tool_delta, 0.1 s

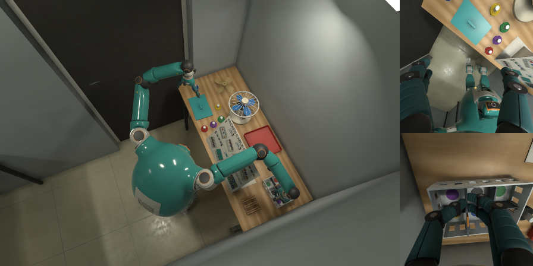R 523 1620 269, -3 100 9, -45 -10 89, 0, tips 0 -7 145, 12 7 146, -12 7 147. L -54 1334 876, 0 100 -1, 84 0 -55, 126, tips 0 75 145, 12 -74 147, -12 -74 147. Base. Camera 1681, 1 92 40, 100 -1 0

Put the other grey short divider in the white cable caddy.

R500499512500500500501t500520488i500484492m500483491 L500500500 B500500500
